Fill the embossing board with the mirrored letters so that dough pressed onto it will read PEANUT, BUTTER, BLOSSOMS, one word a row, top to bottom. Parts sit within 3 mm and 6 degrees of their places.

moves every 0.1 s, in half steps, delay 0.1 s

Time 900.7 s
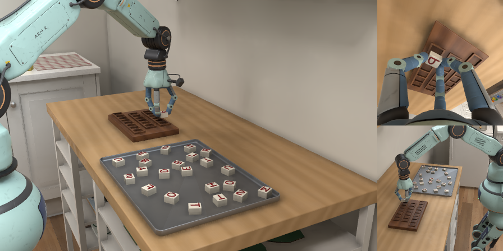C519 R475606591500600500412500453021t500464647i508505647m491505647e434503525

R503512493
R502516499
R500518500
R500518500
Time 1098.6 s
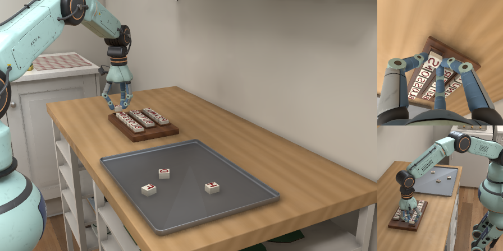C519 R439608620500600500589500546020t500465647i507505646m491505647e417515541

R500516500
R500514500
R500508500
hold
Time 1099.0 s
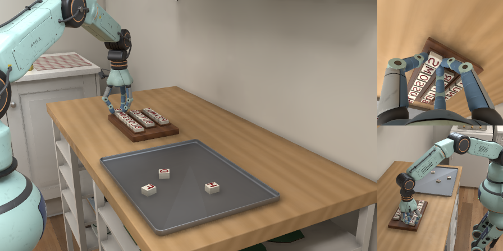C519 R439612620500600500589500547020t500465647i507505646m491505647e417517541

hold
Rt500494500i503501500m497501500
hold
Rt500494500i503502500
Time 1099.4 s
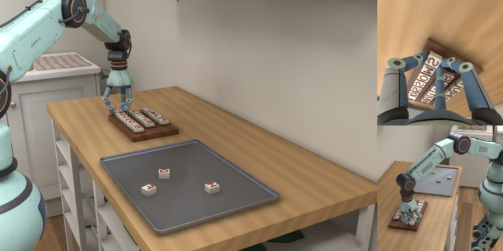C519 R439612620500600500589500547024t500461647i509506646m490506646e417517541

Rt500494500i502502500m497502500
Rt500497500i503502500
Rt500500499m499501500
Rt500502500i502501501
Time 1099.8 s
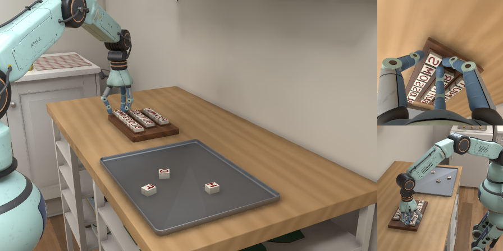C519 R439612620500600500589500547032t500457646i512508646m487507646e417517541

hold
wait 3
R501486502m499500500
R504470502
R500456500
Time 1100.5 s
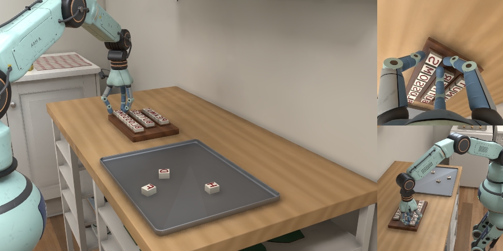C519 R439610620500600500589500547032t500459647i513508647m487507646e417516541

R499454498
R497470499
R499490498
R500500500
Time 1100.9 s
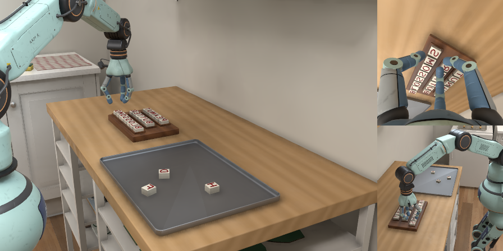C519 R439602620500600500589500547032t500459647i513508647m486507646e416512540

hold
R502496499t500507500i514507500m487508500
R511476491t500495500i527515500m473516500
R523452480t500481500i535520500m466520500
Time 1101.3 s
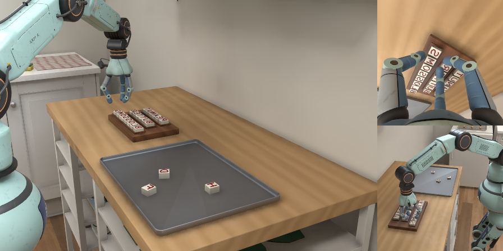C519 R439601620500600500589500547035t500460647i515509647m484509646e416512540

R532434472t500469500i536521500m464521500
R534428471t500464499i535520499m465520499
R526444478498500501500t500476500m476514499
R517464486t500489499
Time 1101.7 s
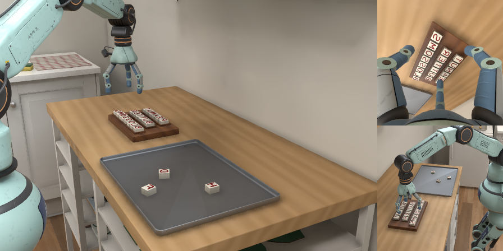C519 R446587614500600501589499547133t500424647i564537648m436537648e419503533

R508484495t500497499
R503496498
Rt500499500
hold
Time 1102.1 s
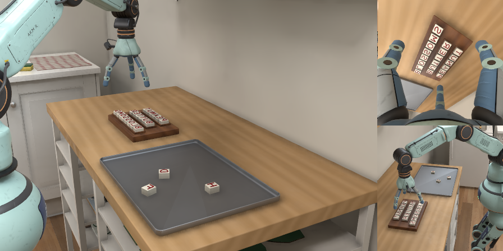C519 R447583612500600500589500547142t500418646i570541647m429541647e419502532

hold
hold
hold
hold
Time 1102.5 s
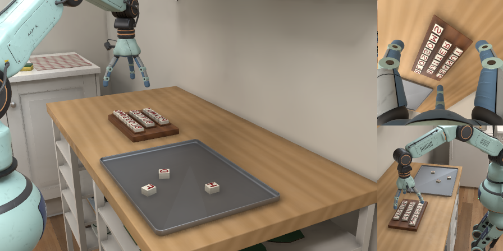C519 R448583612500600500589500547142t500418647i570541647m429541647e419502532

hold
hold
hold
hold
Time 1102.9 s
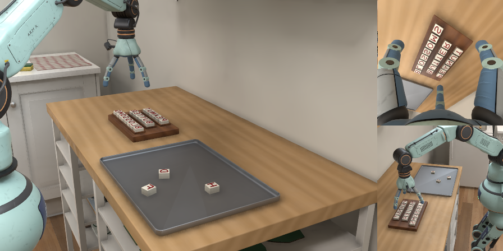C519 R447583612500600500589500547142t500418647i570541647m429541647e419502532

done
